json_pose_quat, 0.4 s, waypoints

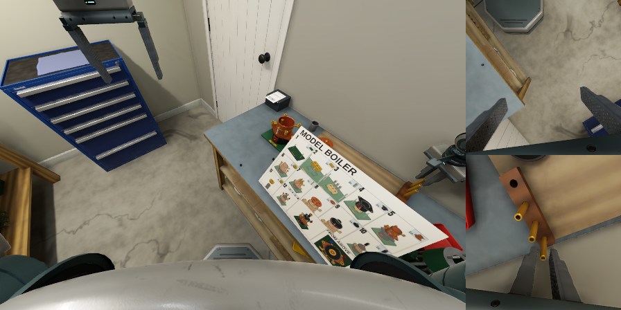R 420 -786 85, 2 -31 -95, 100 5 0, 21. L 567 275 443, 0 0 -100, -16 99 0, 128. Base. Camera 128 -2 659, 59 0 -80, 0 -100 0
{"right": {"position": [0.420, -0.786, 0.085], "rotation": [0.117, 0.682, 0.714, -0.108], "gripper": 0.021}, "left": {"position": [0.567, 0.275, 0.443], "rotation": [0.001, 0.079, -0.997, -0.001], "gripper": 0.128}, "base": [0.000, 0.000, 0.000]}

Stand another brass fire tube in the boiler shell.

{"right": {"position": [0.420, -0.785, 0.085], "rotation": [0.115, 0.680, 0.716, -0.109], "gripper": 0.011}}
